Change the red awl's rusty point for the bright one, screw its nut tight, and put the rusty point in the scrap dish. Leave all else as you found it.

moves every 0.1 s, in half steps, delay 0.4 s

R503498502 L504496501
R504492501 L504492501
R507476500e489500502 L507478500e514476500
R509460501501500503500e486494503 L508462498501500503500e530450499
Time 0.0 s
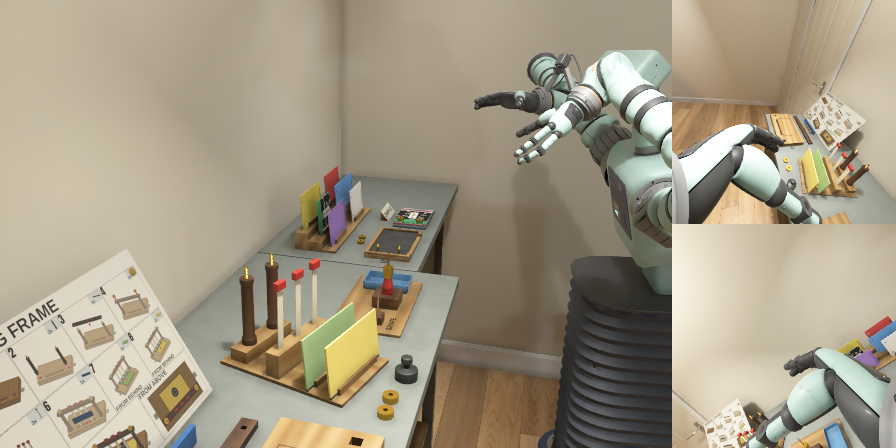C520 R591563632439506421421505561081t513490603i518589604m503590605e644553723 L581567545425559531524480595081t513510603i518411604m503411605e645571494

R509450501e493480503 L510450500e543430500
R507446500e510462500 L510444500e552418509
R503448502e523448499 L506448499e548420511
R501454503e529440496 L502452501e539426510
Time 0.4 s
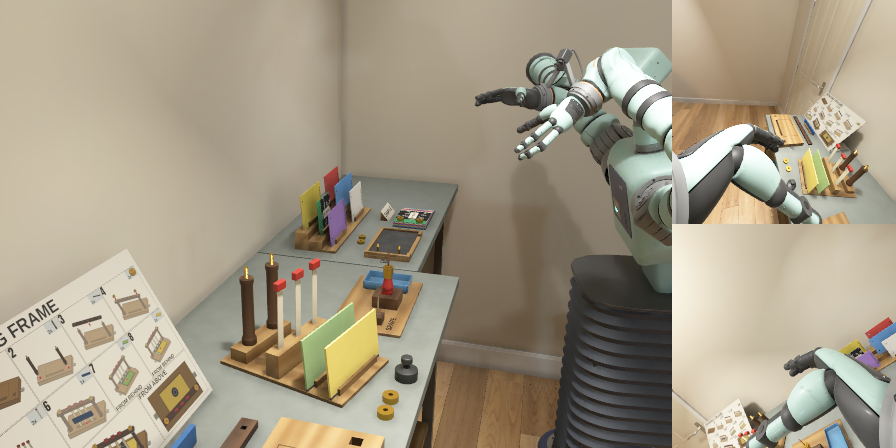C520 R591559632439506421421505562081t513490603i518589604m503590605e644553723 L581563545425559531524480595081t513510603i518411604m503411605e646569495

R499456502e532436495 L499456502e535428512
R499460502e532436493 L499460502e533432513
R501462503e533436491 L502460501e528434512
R502460501e535428488 L502458501e529434515
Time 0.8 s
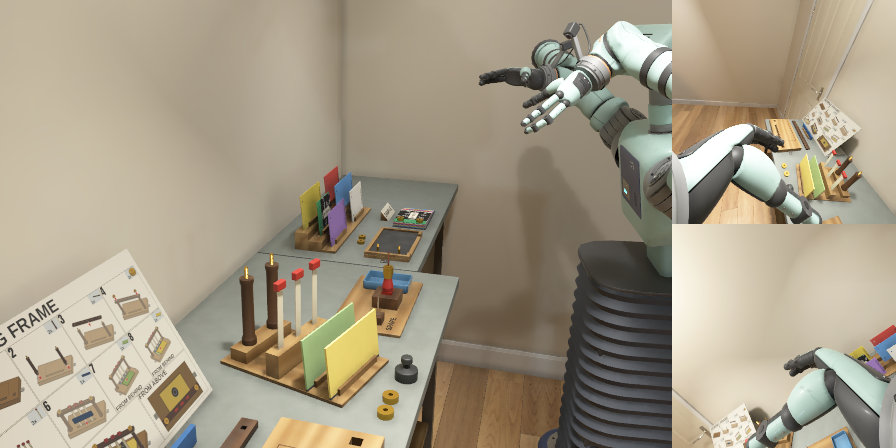C520 R592548632439506421421504561081t513490603i518589604m503590605e646544723 L583552544425558531524480595081t513510603i518411604m503411605e657552496

R502460501e542420480 L502460501e528432516
R501466503499500497500e539422478 L500466500500500500500e525434517
R498476503e523440484 L499476502e521440515
L499490502e515462513
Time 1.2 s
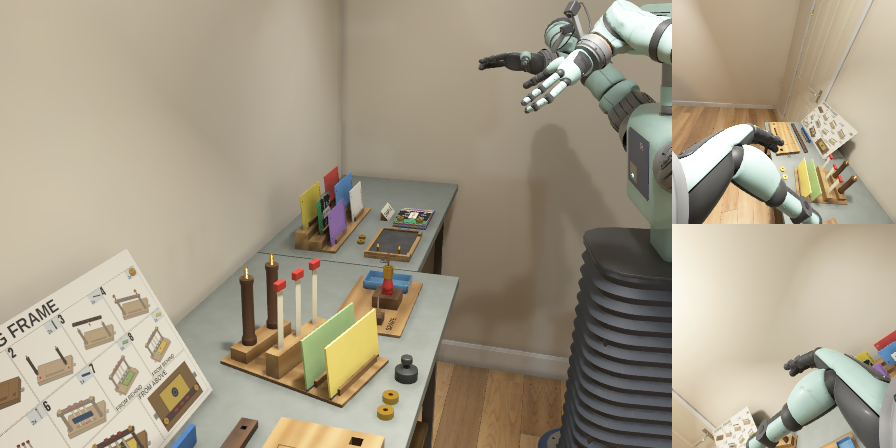C520 R592539632439506421421504561081t513490603i518589604m503590605e653530721 L582543545425558531524480595081t513510603i518411604m503411605e665536499

L499498502e509488508
R499500502 Le502502504
L502494501498500499500
hold
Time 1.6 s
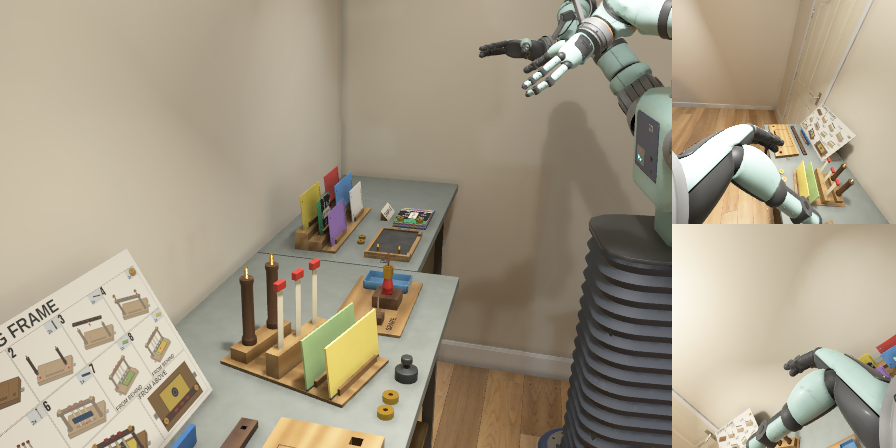C520 R591533632439506421421505561081t513490603i518589604m503590605e661514717 L582537545425558531524480595081t513510603i518411604m503411605e671522502

hold
B506505497
B516514492
B527524486
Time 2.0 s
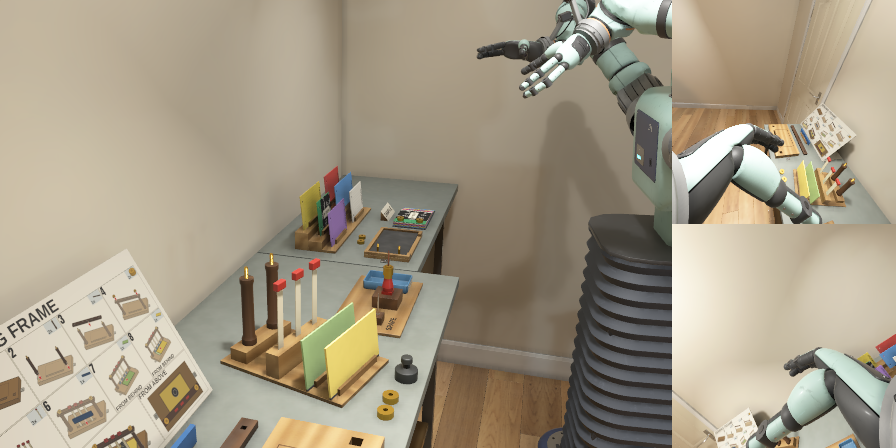C520 R590534632439506421421505561081t513490603i518589604m503590605e661513717 L581538545425559531524481595081t513510603i518411604m503411605e672520503

B536531482
B541536479
B543538478
B542536479
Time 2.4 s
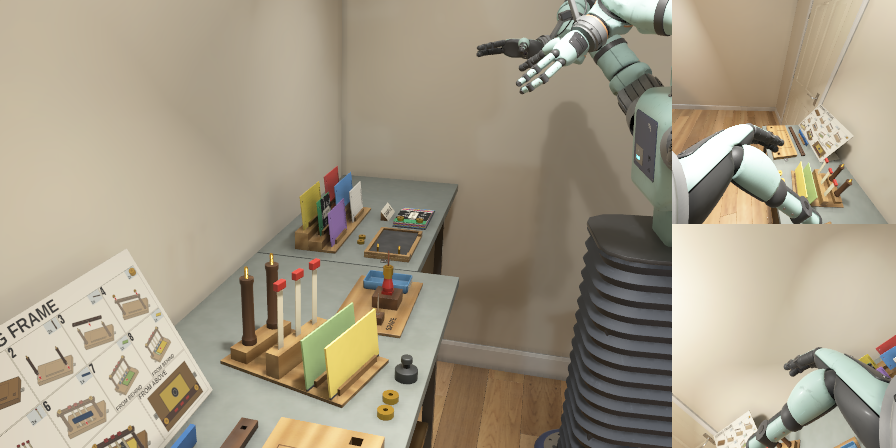C520 R589533632438505422422505563081t513490603i518589604m503590605e658513715 L578536545425558532526481595081t513510603i518411604m503411605e667520502

B537532481
B530525485
B520517490
B509508496
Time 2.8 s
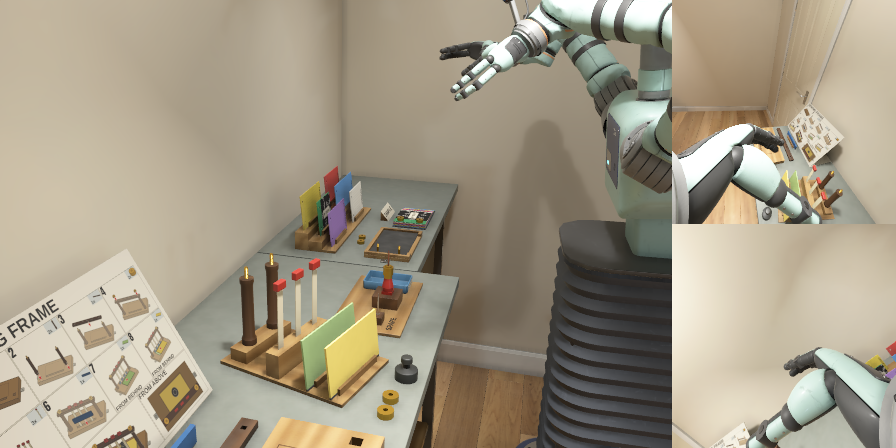C520 R565534625433507426426505568081t513490603i518589604m503590605e645513706 L548538538428559537532480593081t513510603i518411604m503411605e640520492

hold
hold
hold
L496500499
